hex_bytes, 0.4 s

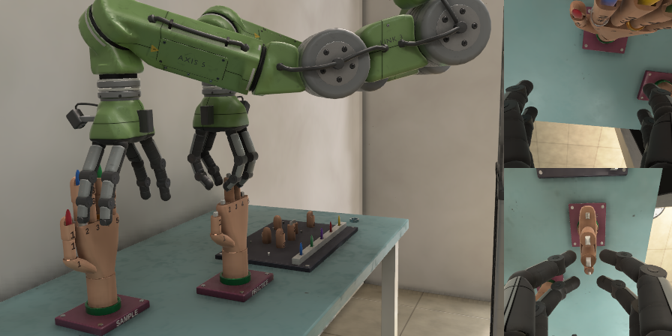R -56 179 948, 0 100 0, 88 0 -47, 27, tips 18 -21 146, 18 22 146, -18 19 146, -18 -19 145. L -187 175 780, 0 100 0, 39 0 92, 126, tips 18 74 147, 18 -74 147, -18 -74 147, -18 74 147. Base. Camera 1185, -1 16 99, 100 3 0

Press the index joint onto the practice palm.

8067FE77E800800800C948008258038007E28088008008008007FF80C800800800800800800000800800800800800800800800800800800800800800800
